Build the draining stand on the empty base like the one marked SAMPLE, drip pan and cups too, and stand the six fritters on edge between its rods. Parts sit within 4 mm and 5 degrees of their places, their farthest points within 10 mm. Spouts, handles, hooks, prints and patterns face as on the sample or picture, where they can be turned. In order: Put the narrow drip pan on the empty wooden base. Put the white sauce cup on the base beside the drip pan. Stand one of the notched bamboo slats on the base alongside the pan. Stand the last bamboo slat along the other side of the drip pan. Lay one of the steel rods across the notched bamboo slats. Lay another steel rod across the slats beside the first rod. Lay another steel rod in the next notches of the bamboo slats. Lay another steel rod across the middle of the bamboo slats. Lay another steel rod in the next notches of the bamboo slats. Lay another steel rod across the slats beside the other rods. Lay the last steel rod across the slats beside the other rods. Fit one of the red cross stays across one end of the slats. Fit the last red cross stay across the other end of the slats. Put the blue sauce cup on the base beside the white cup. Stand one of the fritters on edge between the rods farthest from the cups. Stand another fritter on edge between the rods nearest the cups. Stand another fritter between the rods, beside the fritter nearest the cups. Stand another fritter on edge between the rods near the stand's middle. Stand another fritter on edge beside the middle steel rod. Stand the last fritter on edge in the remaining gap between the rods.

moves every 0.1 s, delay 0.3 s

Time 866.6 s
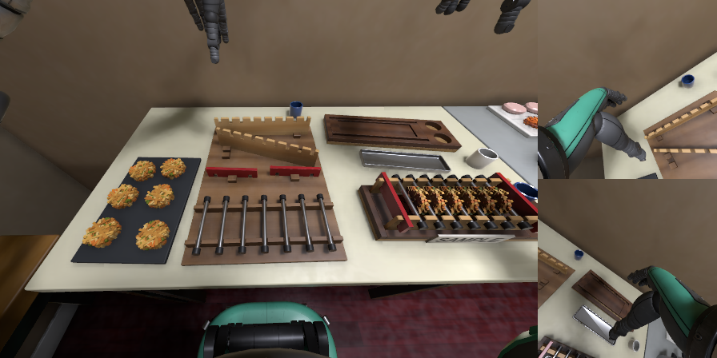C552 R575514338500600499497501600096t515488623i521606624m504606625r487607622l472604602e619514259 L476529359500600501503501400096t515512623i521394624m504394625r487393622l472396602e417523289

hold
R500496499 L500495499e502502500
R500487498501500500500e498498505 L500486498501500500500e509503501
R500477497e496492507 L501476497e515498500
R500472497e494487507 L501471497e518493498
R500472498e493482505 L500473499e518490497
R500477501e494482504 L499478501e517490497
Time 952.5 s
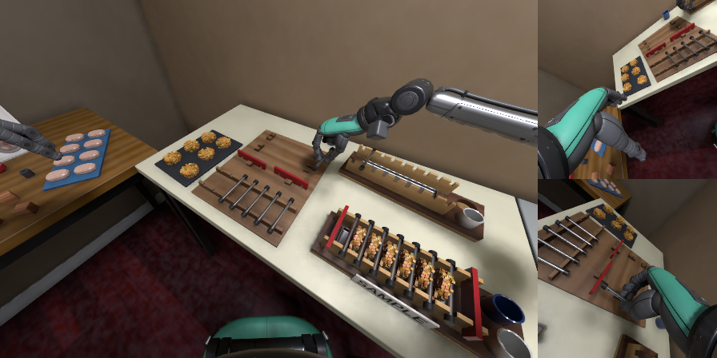C548 R542582344496600503421495561005t515538624i523557625m506557625r490541559l478540554e618535267 L400550298500600501459501409096t515512623i521394624m504394625r487393622l472396602e382512193

R557498507501502501500
R557500506
R549502505
R535506503500501500500
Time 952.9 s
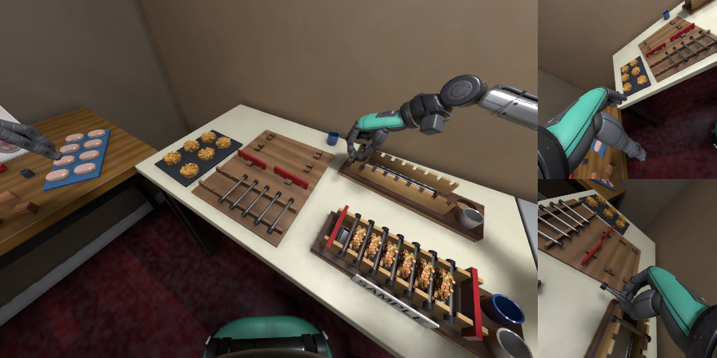C548 R565580347496600503422495563005t515537625i523557625m507556625r490542559l478540554e623535257 L400550298500600501459501409096t515512623i521394624m504394625r487393622l472396602e382512194

R519506503
R508504501
hold
hold
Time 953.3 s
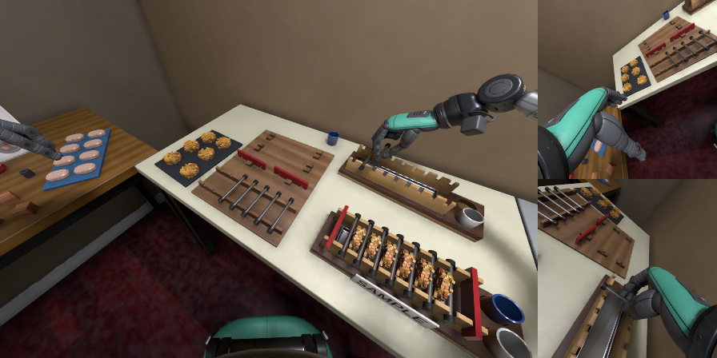C548 R583582349495600504423493564005t515537625i523557625m507556625r490542559l478540554e625535252 L400550298500600501459501409096t515512623i521394624m504394625r487393622l472396602e382512194

hold
hold
R500505500500499500500e500497501
R499511501
R499514501501498499500
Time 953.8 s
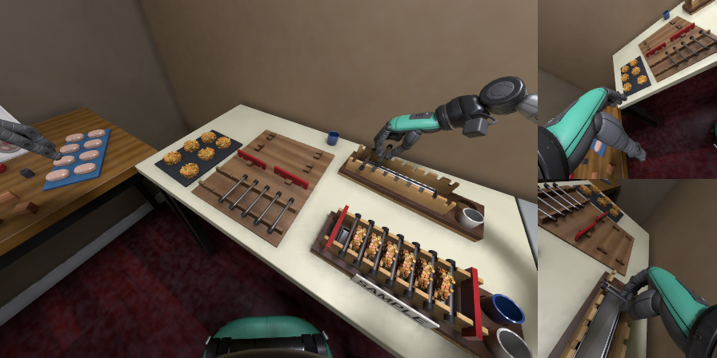C548 R584582349495600504423493564005t515537625i523557625m507556625r490542559l478540554e625535252 L400550298500600501459501409096t515512623i521394624m504394625r487393622l472396602e382512194

R500514500
R500513500
R500510500
R500507500
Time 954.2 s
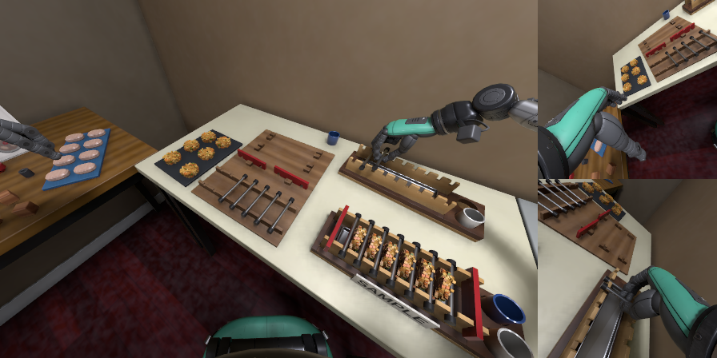C548 R584586349496600505422494562005t515537625i523557625m507556625r490542559l478540554e625535252 L400550298500600501459501409096t515512623i521394624m504394625r487393622l472396602e383512193

hold
hold
R500499499
hold
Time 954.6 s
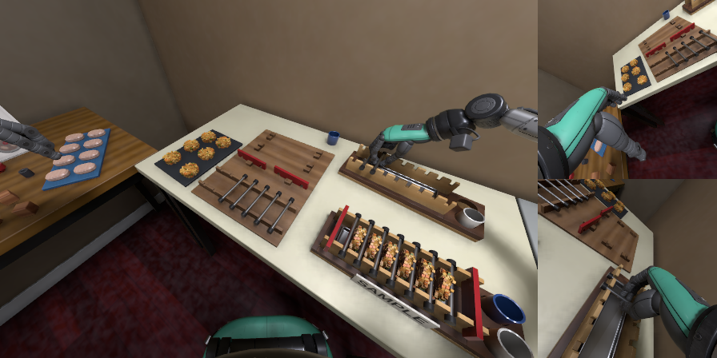C548 R584590349496600505422494562005t515537625i523557625m507556625r490542559l478540554e625536253 L400550298500600501459501409096t515512623i521394624m504394625r487393622l472396602e383512193

Rt500503499i500499500m500498499
R500499500t500499500i500499500m500499500
R500498500i500501500m500501500
Rt500498500i500502500m500502500
Rt500498500i500503500m500503500
Rt500497500i500503500m500503500
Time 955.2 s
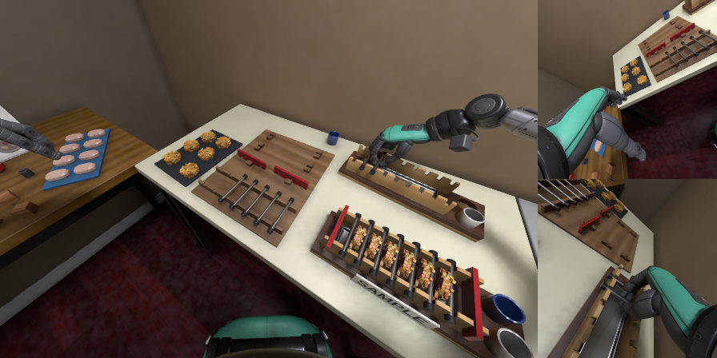C548 R584590349496600505422493562006t515536625i524557626m507557625r490542559l478540554e625536253 L400550298500600501459501409096t515512623i521394624m504394625r487393622l472396602e383512193

Rt500495500i500504500m500504500r500500502l500500502
Ri500502500r500499505
Rt500498500
R500498500r500499504l500500502
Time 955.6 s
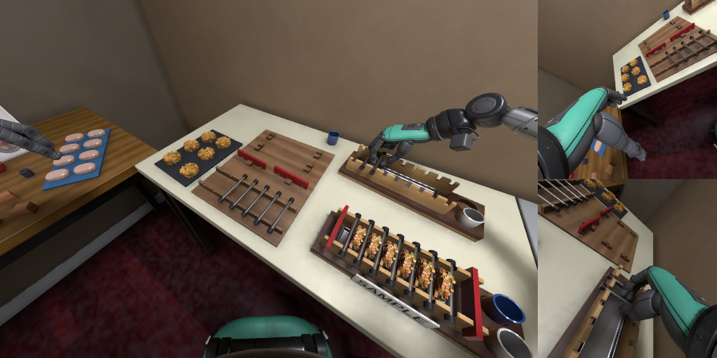C548 R584590349496600505422493562011t515534625i524560625m507560625r490542559l478540554e625536253 L400550298500600501459501409096t515512623i521394624m504394625r487393622l472396602e382512194

R500488500i500501500
R498478499r500500502l500500502
R485475498l500500502
R470479495499499500500
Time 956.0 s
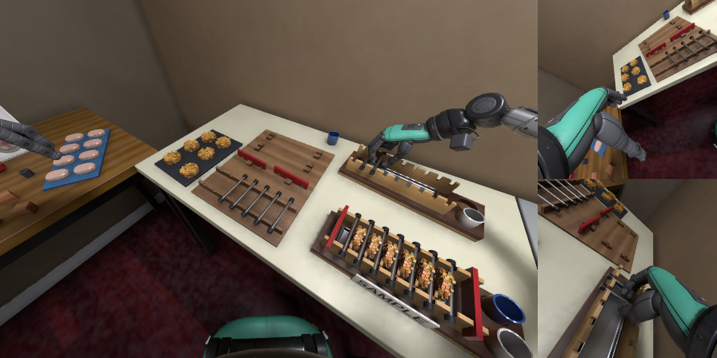C548 R584590349496600505422494562017t515531625i524562625m507562625r490540564l478540556e625536253 L400550298500600501459501409096t515512623i521394624m504394625r487393622l472396602e382512193

R455487494l501499502
R448495493499499499500
R444501493499499499500e494498515
R443501493499498499500e491497520
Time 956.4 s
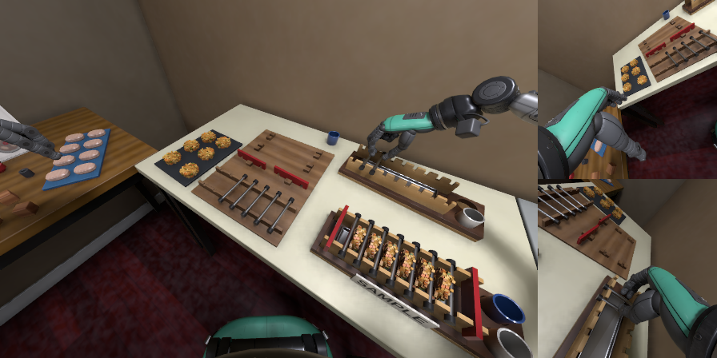C548 R578581348496600505422494562018t515531625i524563625m507562625r490540566l478540558e625535253 L400550298500600501459501409096t515512623i521394624m504394625r487393622l472396602e382512194

R443502493e490498521
R443504492e487500524
R444506492499499500500e484501527
R444506492500498500500e482500528
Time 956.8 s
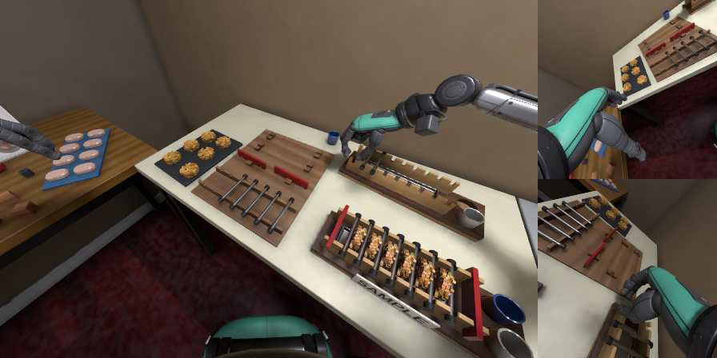C548 R557580345497600503421496561018t515531625i524563625m507562625r490540566l479539560e622534259 L400550298500600501459501409096t515512623i521394624m504394625r487393622l472396602e382512194

R444506492500498499500
R444506492
R444505493499499500500
R444506492499499500500
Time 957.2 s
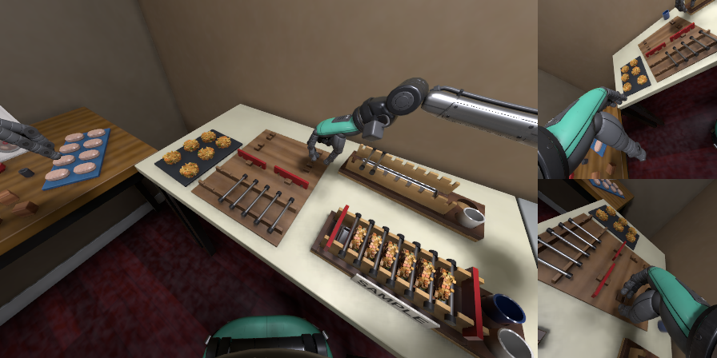C548 R534582342498600502419497559018t515531625i524563625m507562625r490540566l479539560e616534270 L400550298500600501459501409096t515512623i521394624m504394625r487393622l472396602e383512193

R444506493499499500500e465499530
R444506492500499499500e463498528
R444505493500498499500e459499527
R444506492e456501525
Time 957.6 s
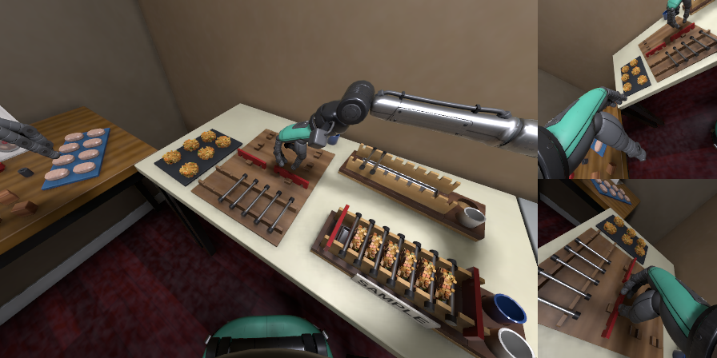C548 R512584339499600501418498558018t515531625i524563625m507562625r490540566l479539560e605534282 L400550298500600501459501409096t515512623i521394624m504394625r487393622l472396602e383512193

R445506493500499500500e457502521
R448506493500499500500e456502518
R460507494
R474508496
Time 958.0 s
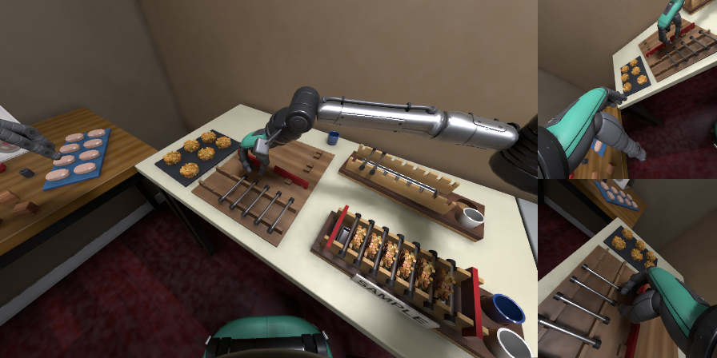C548 R487588336500600500417500556018t515531625i524563625m507562625r490540566l479539560e585534295 L400550298500600501459501409096t515512623i521394624m504394625r487393622l472396602e383512194

R488505499
R496502499
R500500500500500500500
hold
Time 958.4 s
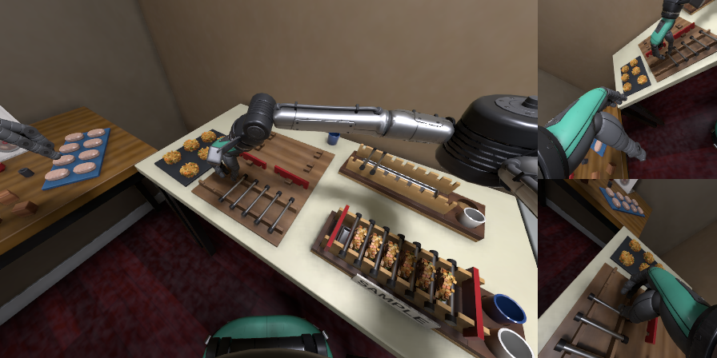C548 R472590334501600500417501555018t515531625i524563625m507562625r490540566l479539560e574535299 L400550298500600501459501409096t515512623i521394624m504394625r487393622l472396602e383512193

hold
hold
R505502497
R510505494
R513510492
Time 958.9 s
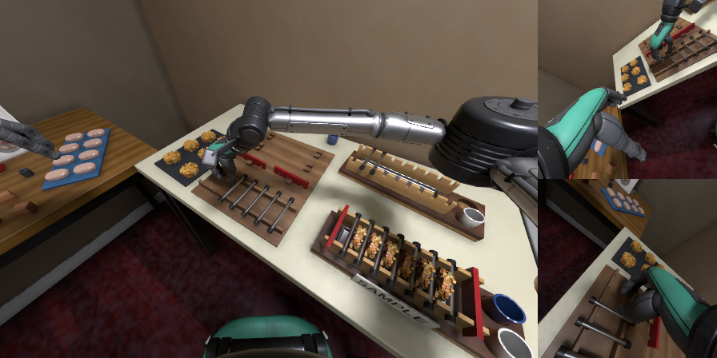C548 R472591334501600500417501555018t515531625i524563625m507562625r490540566l479539560e574536299 L400550298500600501459501409096t515512623i521394624m504394625r487393622l472396602e383512193

R511513493
R507514495
R503513498
R500508499
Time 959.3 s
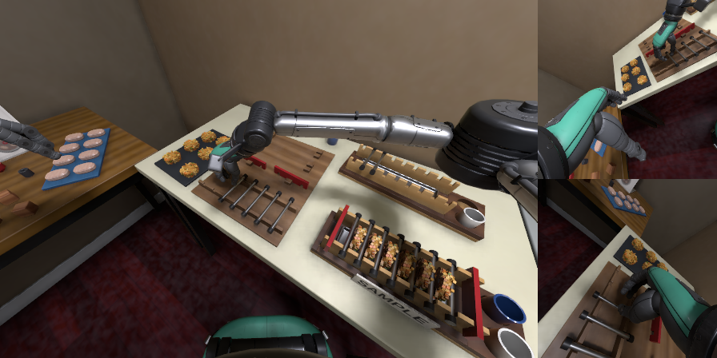C548 R475593332501600500417501555018t515531625i524563625m507562625r490540566l479539560e578537298 L400550298500600501459501409096t515512623i521394624m504394625r487393622l472396602e383512193

hold
hold
hold
hold
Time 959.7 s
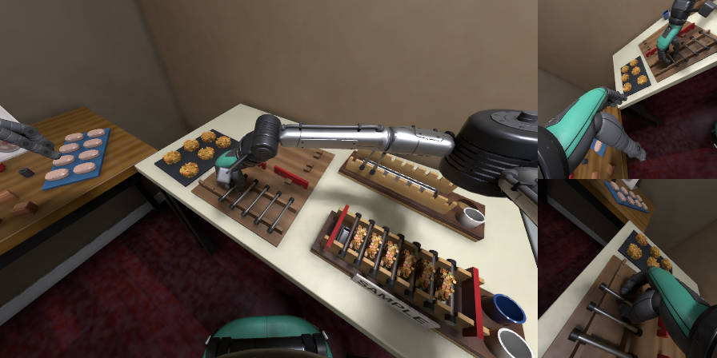C548 R476598331501600500417501555018t515531625i524563625m507562625r490540566l479539560e579539297 L400550298500600501459501409096t515512623i521394624m504394625r487393622l472396602e383512193

Rt500504500i500497500m500497500
Rt500507500i500495500m500495500
Ri500495500m500495500
Rt500506500i500495500m500495500
Rt500506500i500495500m500495500
Rt500501500i500494500m499500500
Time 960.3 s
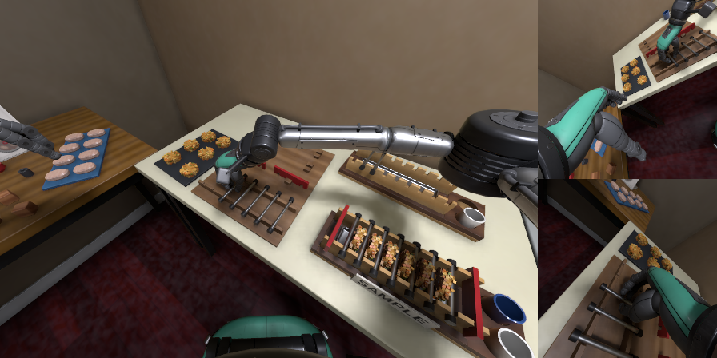C548 R476598331501600500417501555010t515535625i524560626m507559625r490540566l479539560e579539297 L400550298500600501459501409096t515512623i521394624m504394625r487393622l472396602e383512193

Rt500506498i500498499m499498499l500500499
Rt501509497m499497498r500500497l500500498
Rt501509497i499498498l500500497
hold
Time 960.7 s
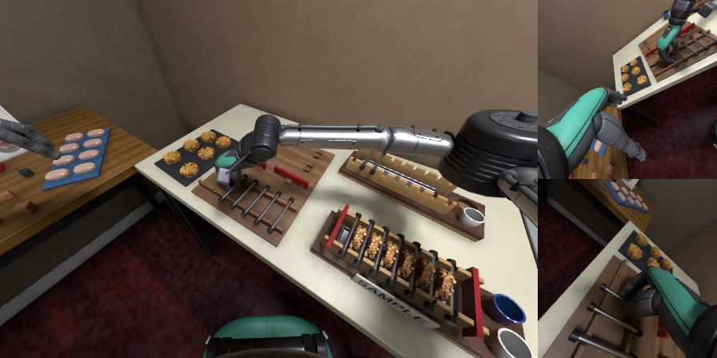C548 R476598331501600500417501555005t515537626i524556626m507557626r490540566l479539560e579539297 L400550298500600501459501409096t515512623i521394624m504394625r487393622l472396602e383512193

Rt501507498r500500497l501500497
hold
hold
R501489500t500507498r499501498l500501499
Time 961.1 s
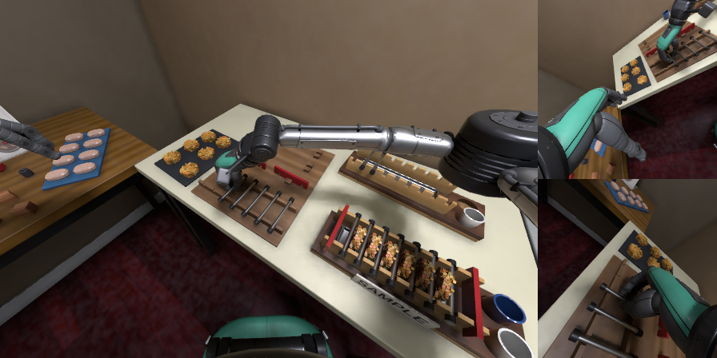C548 R476598331501600500417501555005t515538625i524557625m506557626r490540563l479539557e579539297 L400550298500600501459501409096t515512623i521394624m504394625r487393622l472396602e383512193

R504478501e505487499
R517473503e516485495
R534477504500501501500e531488488
R548484505e542494481
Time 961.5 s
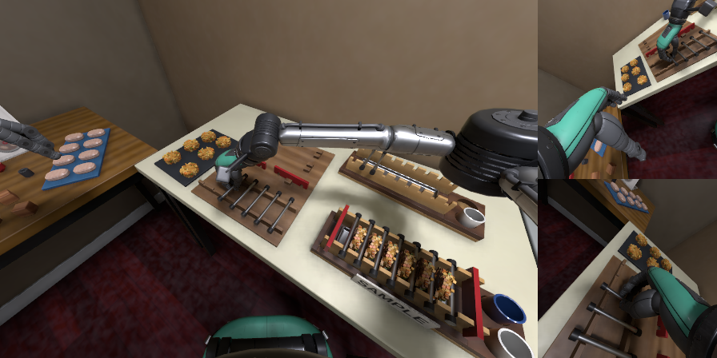C548 R476595331501600500417501555005t515538625i524557625m506557626r490541560l479540555e579539297 L400550298500600501459501409096t515512623i521394624m504394625r487393622l472396602e383512193

R555489506501502501500e545496476
R557493507e544498473
R557493507500502500500e541499471
R557492507500501500500e539499468
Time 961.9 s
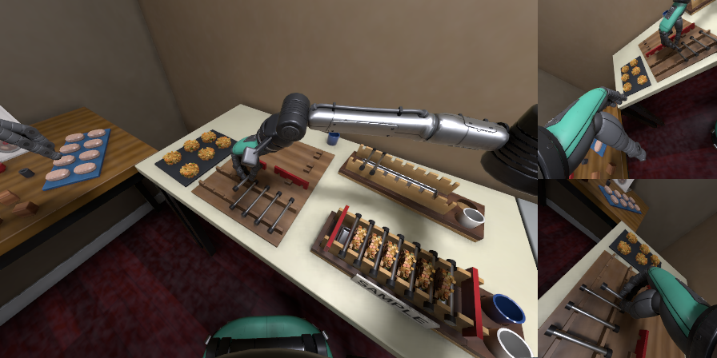C548 R490588333499600500417499556005t515538625i524557625m506557626r490541560l479540554e589534293 L400550298500600501459501409096t515512623i521394624m504394625r487393622l472396602e383512194

R557492506500501501500e536499466
R557493506500502501500e531499466
R557493507e528500466
R557493507501502500500e524499466
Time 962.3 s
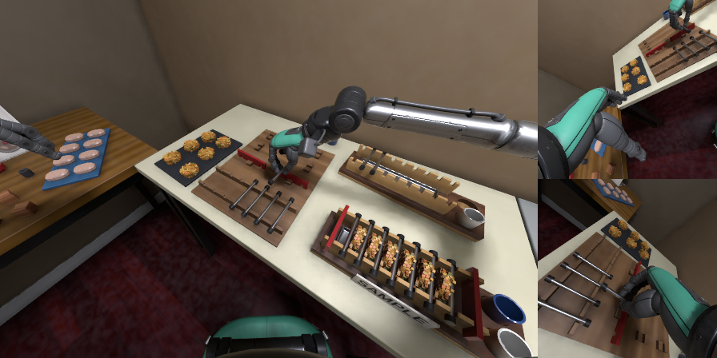C548 R513585335499600501418498558005t515538625i524557625m506557626r490541560l479540554e606533281 L400550298500600501459501409096t515512623i521394624m504394625r487393622l472396602e383512193

R557495507
R557495507501502500500
R558496506
R558496506500502501500
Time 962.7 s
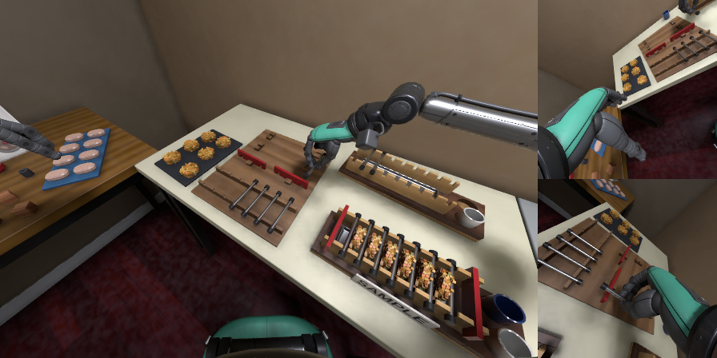C548 R536582338497600503420496560005t515538625i524557625m506557626r490541560l479540554e618533268 L400550298500600501459501409096t515512623i521394624m504394625r487393622l472396602e382512193

R557496507
R557497507500502501500
R557499507501502500500
R557501506
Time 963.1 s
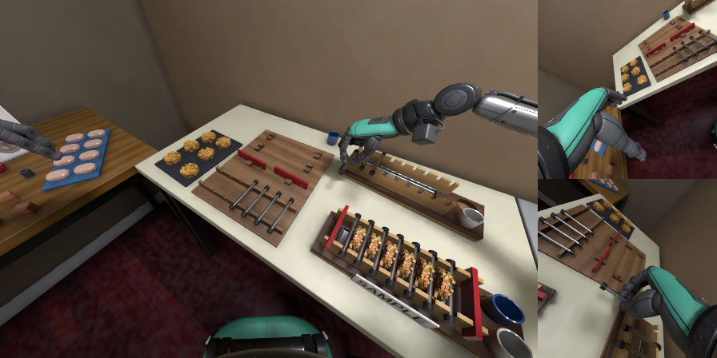C548 R559581341496600503422495562005t515538625i524557625m506557626r490541560l479540554e624534255 L400550298500600501459501409096t515512623i521394624m504394625r487393622l472396602e382512194

R553503506501501500500
R538509504
R521514503500501500500
R506512501
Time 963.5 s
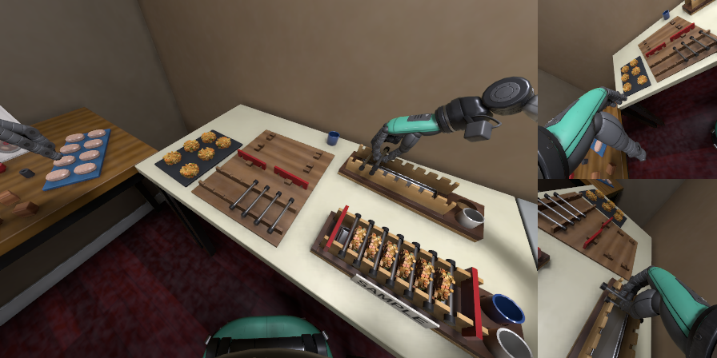C548 R582580343496600505423494563005t515538625i524557625m506557626r490541560l479540554e627534248 L400550298500600501459501409096t515512623i521394624m504394625r487393622l472396602e382512194

hold
R499500500
hold
hold
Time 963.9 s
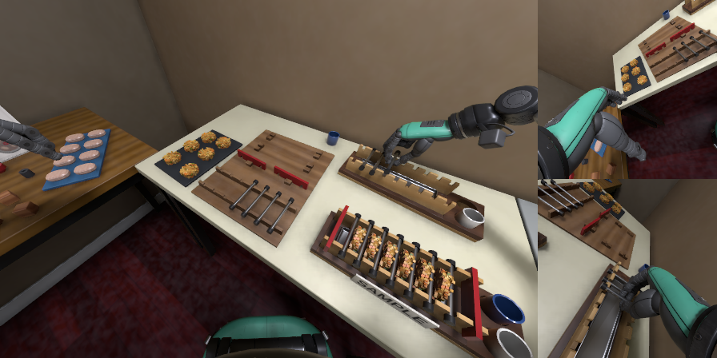C548 R589585344495600505424493564005t515538625i524557625m506557626r490541560l479540554e627535247 L400550298500600501459501409096t515512623i521394624m504394625r487393622l472396602e382512193

R500505500500499500500
R500510500500498500500
R501513499
R501511499
R500507499
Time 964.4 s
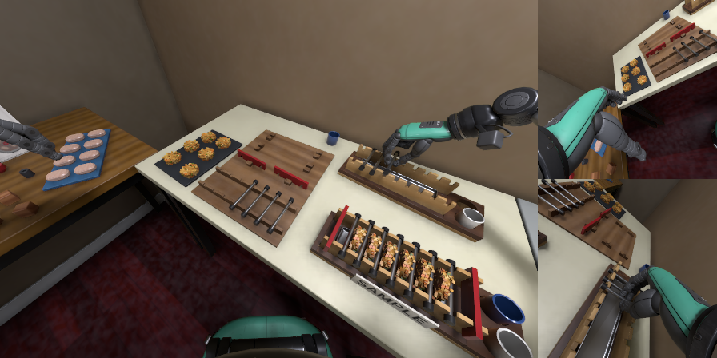C548 R589586344495600505423493564005t515538625i524557625m506557626r490541560l479540554e627535247 L400550298500600501459501409096t515512623i521394624m504394625r487393622l472396602e382512194

R500503500
hold
hold
hold
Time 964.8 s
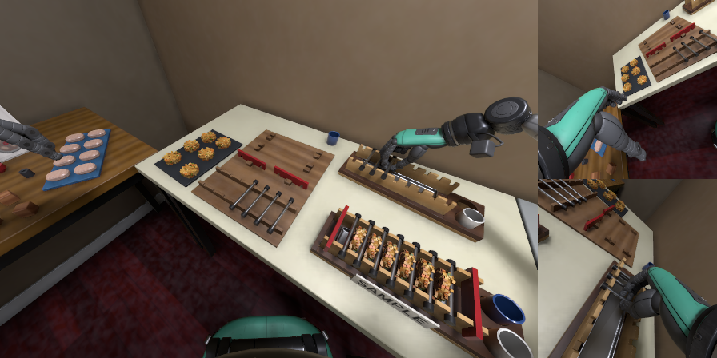C548 R590590344495600505423494563005t515538625i524557625m506557626r490541560l479540554e627536247 L400550298500600501459501409096t515512623i521394624m504394625r487393622l472396602e382512194

Rt500503499i499498499m500498499
Rt500501500i500501500m500499500
R500498500t500499500m500501500
Rt500498500i500502500m500502500
R500498500t500498500i500502500m500503500
Rt500497500i500503500m500503500
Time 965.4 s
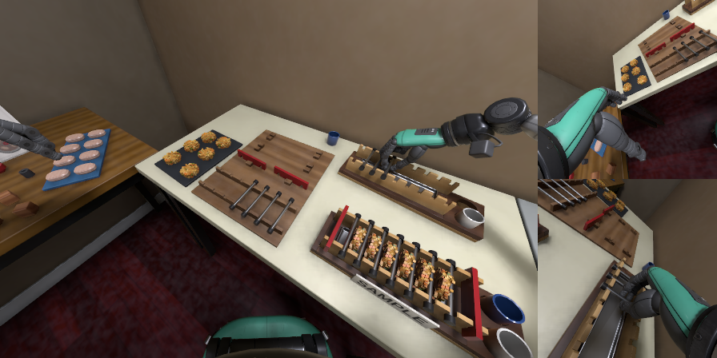C548 R590590344495600505423493563006t515537625i524558625m506557626r490541560l479540554e627536247 L400550298500600501459501409096t515512623i521394624m504394625r487393622l472396602e382512194

Rt500494500i500505500m500505500r500500502l500500502
Rt500495499i500503500m500503499r500499504l500500503
Rt500497499i500501500r500499505
R500496499r500499503
